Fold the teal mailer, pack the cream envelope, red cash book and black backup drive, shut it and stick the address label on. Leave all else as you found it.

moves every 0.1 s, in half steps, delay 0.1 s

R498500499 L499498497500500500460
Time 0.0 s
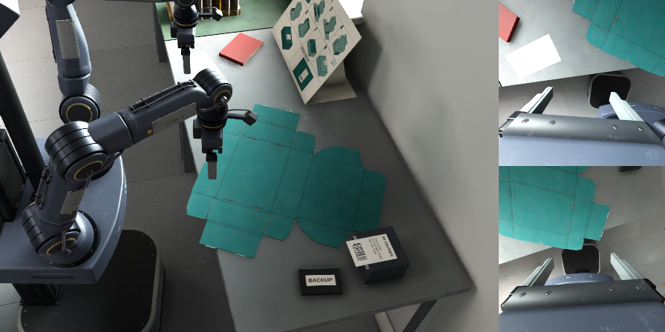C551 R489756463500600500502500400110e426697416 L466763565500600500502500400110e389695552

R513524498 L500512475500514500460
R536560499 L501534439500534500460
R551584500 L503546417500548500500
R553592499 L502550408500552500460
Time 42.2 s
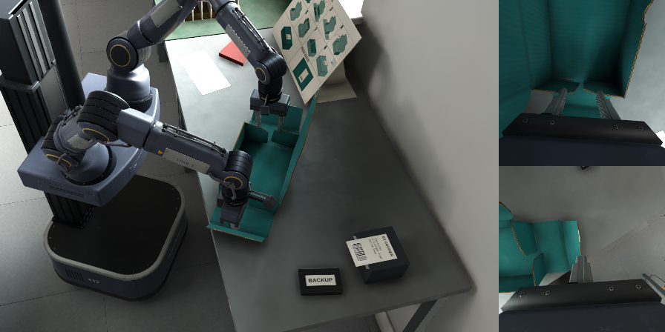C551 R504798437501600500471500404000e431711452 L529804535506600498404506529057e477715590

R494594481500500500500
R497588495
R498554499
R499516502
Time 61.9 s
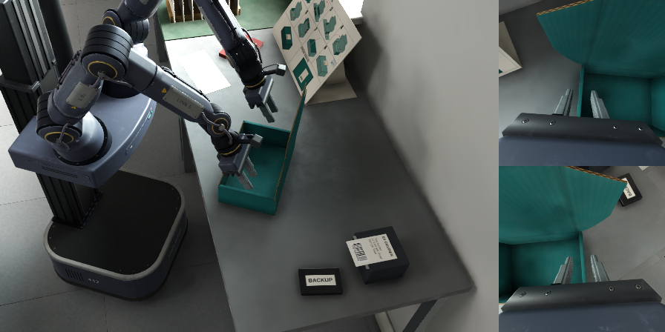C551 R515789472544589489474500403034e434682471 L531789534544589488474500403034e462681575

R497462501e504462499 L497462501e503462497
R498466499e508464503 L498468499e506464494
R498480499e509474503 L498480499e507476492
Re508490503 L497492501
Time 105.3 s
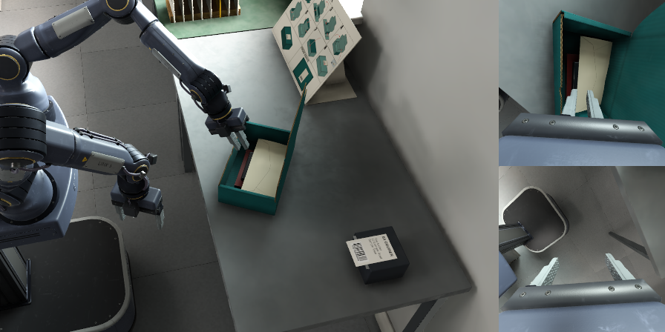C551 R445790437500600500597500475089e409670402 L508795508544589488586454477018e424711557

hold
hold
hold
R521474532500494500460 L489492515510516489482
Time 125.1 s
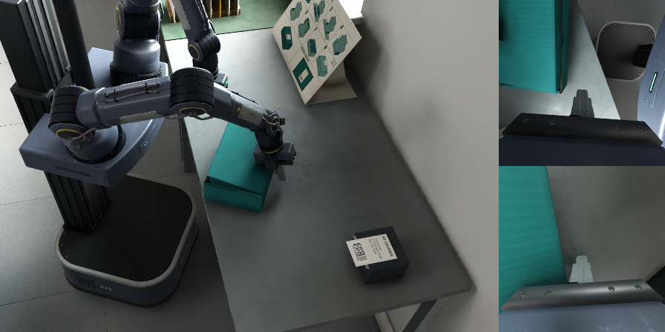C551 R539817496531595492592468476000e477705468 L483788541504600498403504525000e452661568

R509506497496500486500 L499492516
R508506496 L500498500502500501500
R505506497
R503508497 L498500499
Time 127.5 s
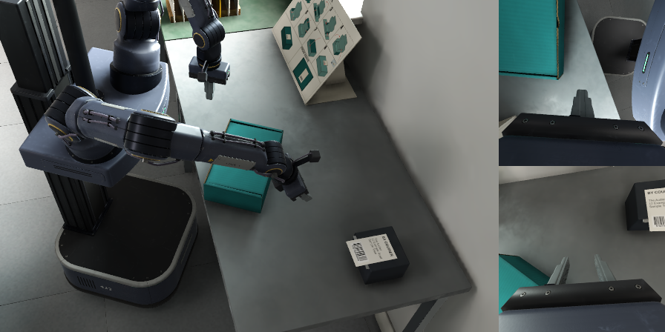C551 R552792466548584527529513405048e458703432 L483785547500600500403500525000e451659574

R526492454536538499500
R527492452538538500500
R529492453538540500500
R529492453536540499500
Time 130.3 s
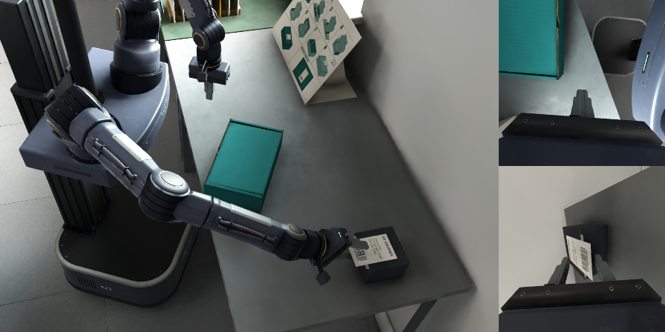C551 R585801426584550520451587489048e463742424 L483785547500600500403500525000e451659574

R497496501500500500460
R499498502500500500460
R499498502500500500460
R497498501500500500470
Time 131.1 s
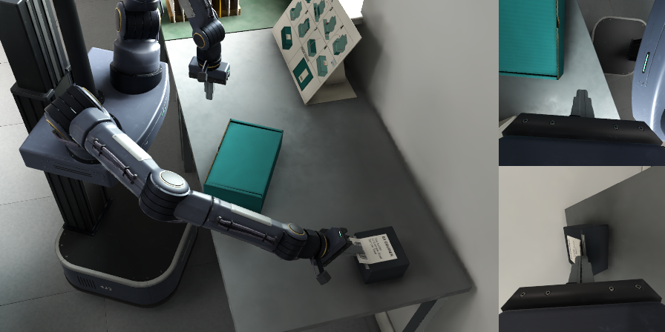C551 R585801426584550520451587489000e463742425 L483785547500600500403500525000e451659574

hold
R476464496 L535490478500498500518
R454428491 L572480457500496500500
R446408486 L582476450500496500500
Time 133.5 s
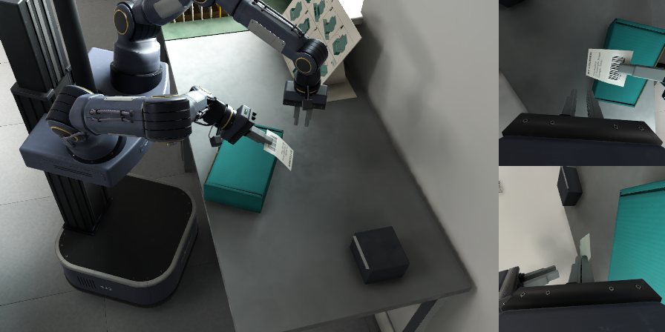C551 R527778497586550487451587507000e466701444 L548769507502600500401502515018e482686546

hold
R497498501
hold
B497502498
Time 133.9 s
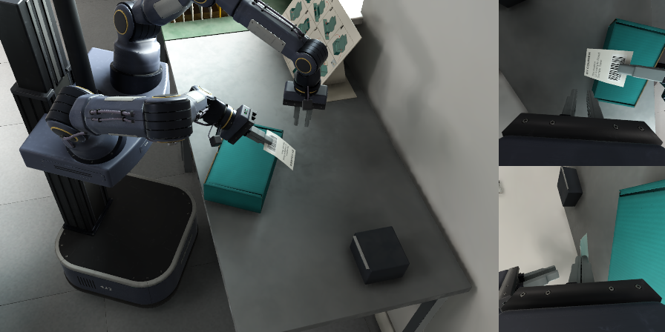C551 R527778497586550486451587507000e466701444 L548769507502600500401502515018e482686546

B487508492
B473517484
B463524479
B458527476
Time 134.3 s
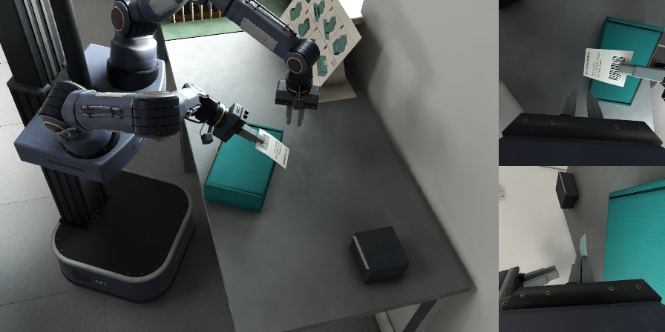C551 R520778500585550484451587509000e459701448 L541769509502600500402502519018e477685549

B458527475
B464523478
B475516485
B489507494
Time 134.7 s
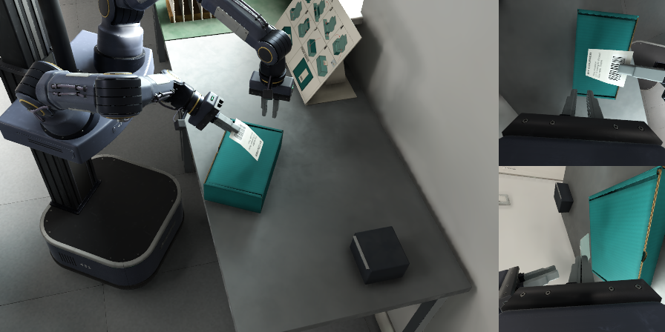C551 R503778507584550478452587512000e439701459 L525768515503600499403503525018e465686559

hold
hold
hold
hold
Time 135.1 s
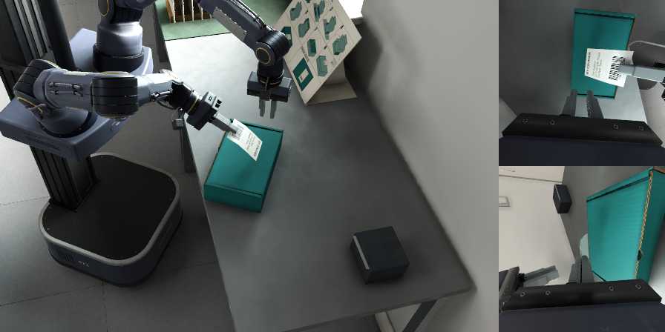C551 R503779507584550477452587513000e436701461 L524769515502600500403502526018e463686560

hold
hold
hold
R499536502 L494514485
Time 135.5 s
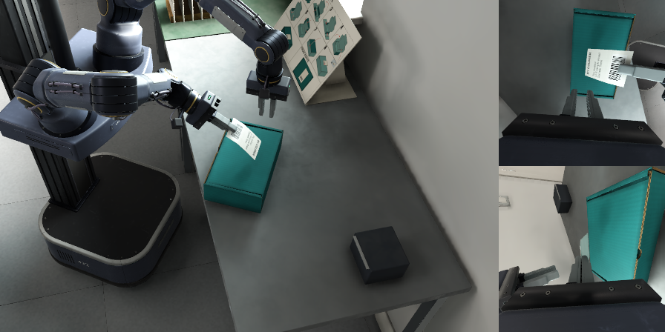C551 R502778508584550477452587513000e436701461 L524769515502600499403502526018e463686560

R499572504500498500500 L491530472
R499572502 L489538465
R497554501 L489536465
R497544501 L487534464
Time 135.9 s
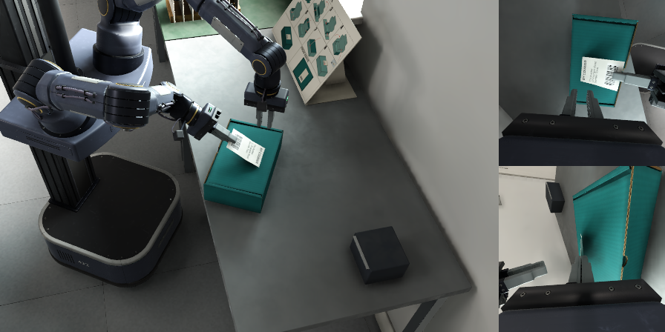C551 R503791508584550478452587512000e442710462 L523775509502600500403502526018e463689557

R497542501 L490534467
R497526501 L494520481
L497506495
R499498502 L497498501
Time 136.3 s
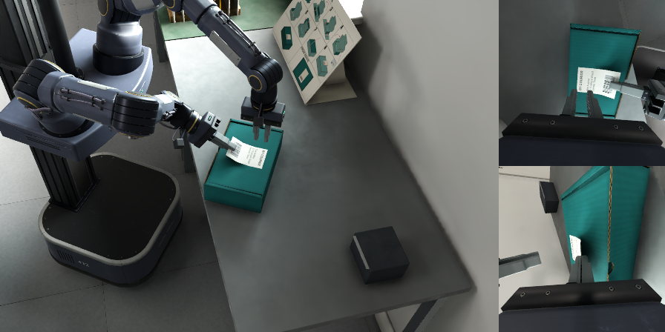C551 R502798508584550478452587512000e445718463 L521781503502600500403502526018e464695552

hold
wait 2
R499498502
L499496504
hold
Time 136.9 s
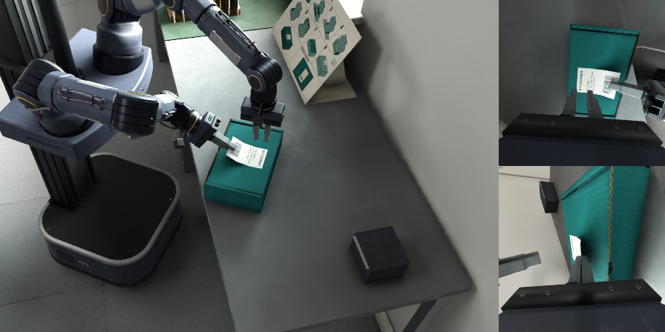C551 R502798508584550478452587512000e445717463 L521781503502600499403502526018e464695552

hold
hold
R499502502 L492534506
R499506502 L485570508
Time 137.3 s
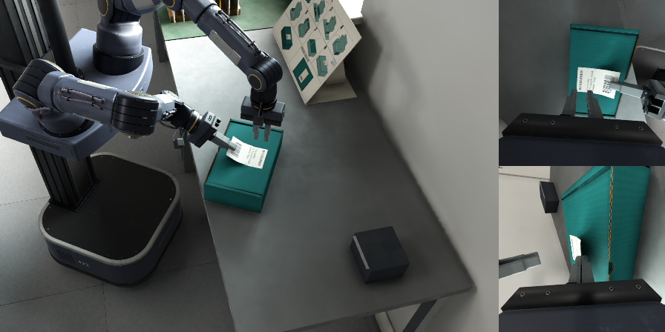C551 R502798508584550478452587512000e445717463 L521781503503600499403503526018e464694552

L483586507
L485578506
L490554505
L495532503
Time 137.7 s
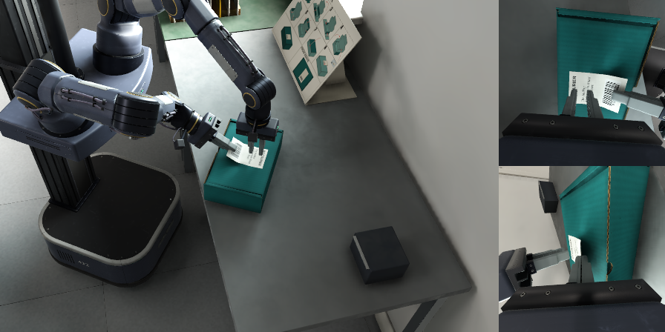C551 R503799508584550478452587512000e446718463 L518799505502600500403502526018e466699550

L499520502
R499500502500500500513 L499516502
R499498502 L499510502
hold
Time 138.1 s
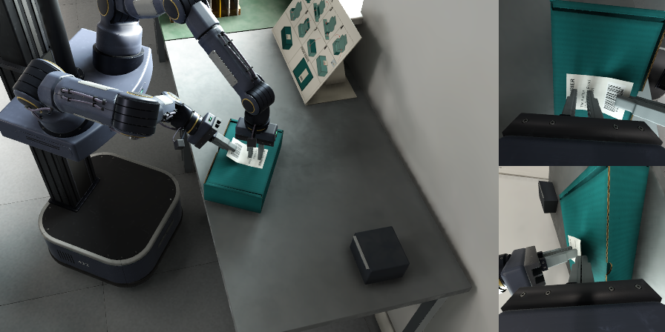C551 R503800508584550478451587512000e446718463 L518803505502600499403502526018e467701549

R499494502
R492494504
R472484508
R450472511e492486497
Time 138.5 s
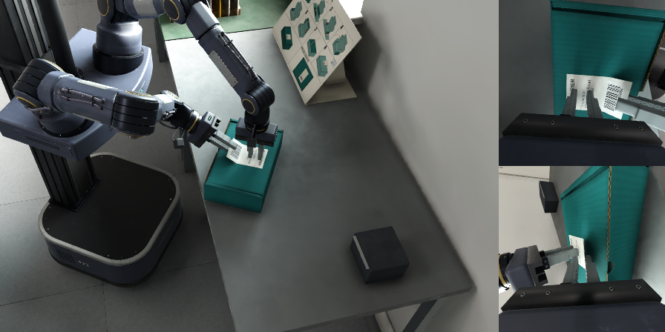C551 R502798508584550478452587512013e445718463 L518803505502600499403502526018e467702549

R445460507e485476493
R451456496
R461464472
R469476447500502500540 L497502501
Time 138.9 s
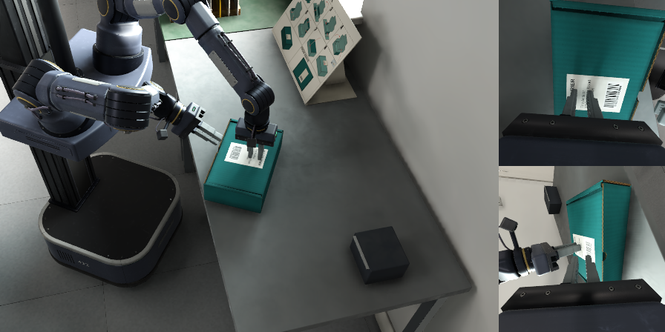C551 R490790509584550479452587512013e442712461 L518803505503600499403503526018e467702549

R473484436500502500540 L493492502
R474486432500500500540 L481482506
R474484434500500500540 L447482514e466456501
R473484436500500500540 L419492521
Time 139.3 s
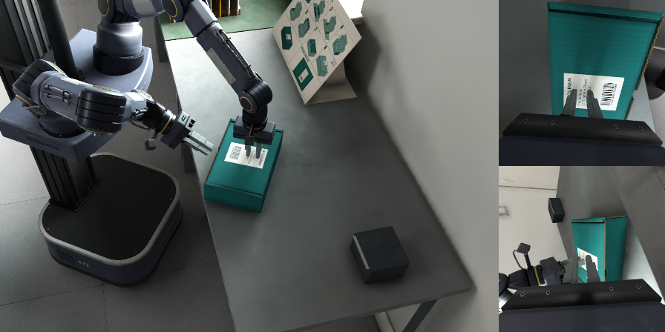C551 R485787494584550478451586513021e430705452 L515801505502600499403502526018e465700549

R473486436500500500527 L437506517
R478488440 L472516509
R487492464 L492518504
L497512501
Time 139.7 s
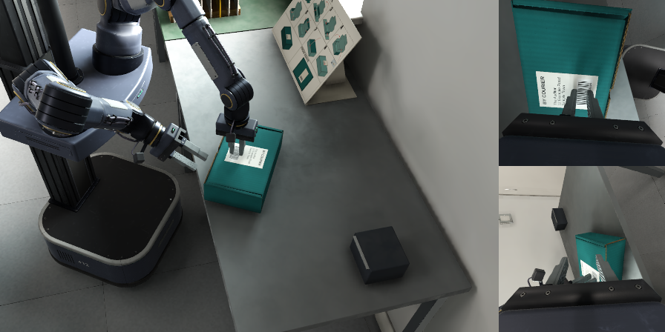C551 R480784481584550478451586513056e414697445 L504803508503600500403503526018e459692549

L499506502
R499500502498500499500
hold
hold
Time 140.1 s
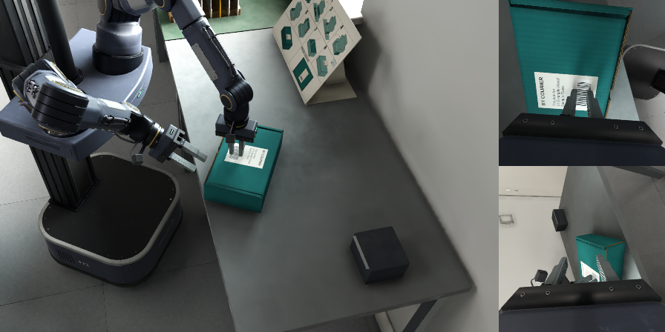C551 R479784481584550478452587512055e413696444 L504803508503600499403503526018e459693549

hold
L499468516500500500540
L499434534500500500540
L499424559500500500540
L498440580500500500540
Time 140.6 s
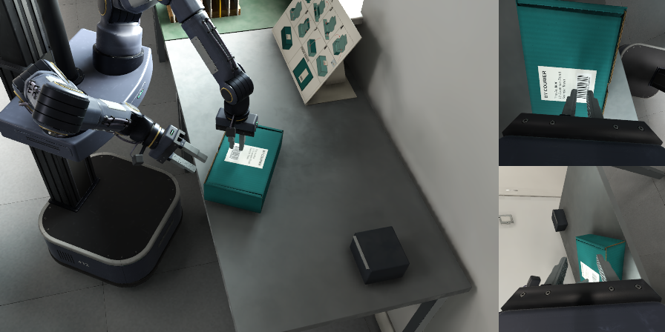C551 R479784480584550478452587513055e413696444 L504797511503600499403503526018e458688553

R499498502 L501450591500500500540
L500456593500500500534
L500454595e483456562
L498456588
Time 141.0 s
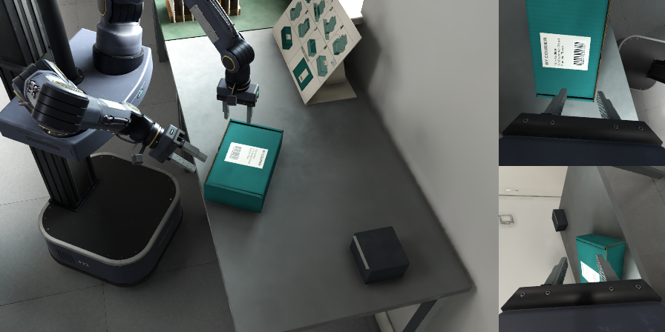C551 R479784481584550478452587512055e413696444 L504785529503600499403503526058e455676567

L498474550
L501492517
L499500502
hold
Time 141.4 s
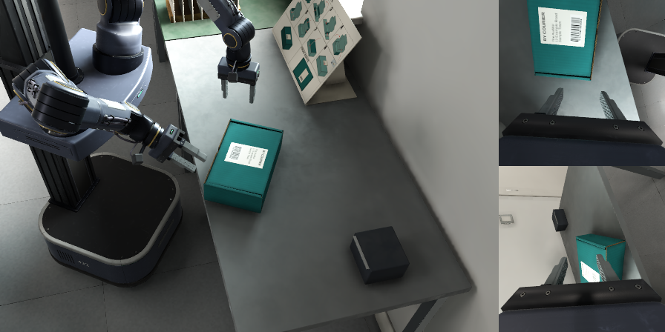C551 R479784481584550478452587512055e413696444 L504779541503600499403503526070e453671576

hold
hold
hold
hold
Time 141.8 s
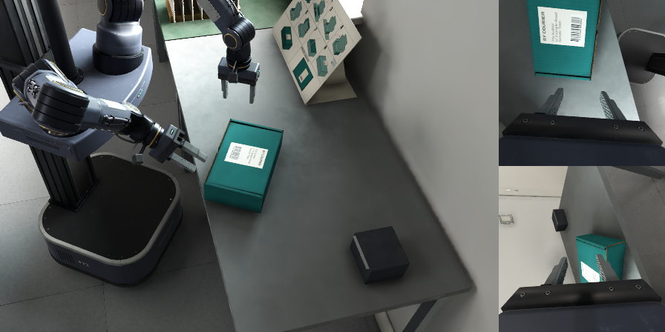C551 R479784481584550478452587512055e413696444 L504780541503600499403503526070e453671576

hold
hold
hold
hold
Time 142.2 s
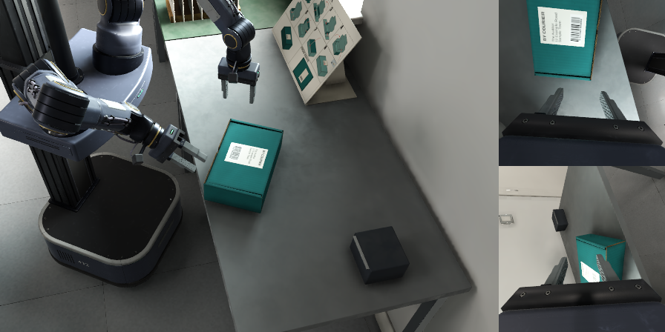C551 R479784481584550478452587512055e413696444 L504780541503600499403503526070e453671575

done
